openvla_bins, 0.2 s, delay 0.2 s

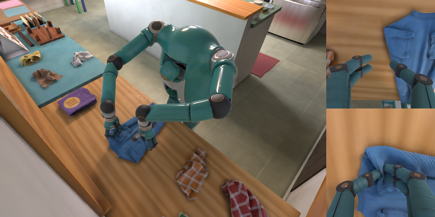R -289 156 1151, -3 70 71, 65 -52 55, 4, tips 0 -9 140, 12 12 144, -12 13 143. L -80 176 984, 0 67 75, -68 -54 49, 36, tips 0 27 145, 12 -26 147, -12 -26 147. Base. Camera 1761, 0 -67 -74

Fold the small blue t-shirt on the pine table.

130 127 129 128 128 128 0 128 123 132 128 131 131 128 132 131 128 128 128 128 128 128 72 128 128 128 128 128 128 128 128 128 128 128 128
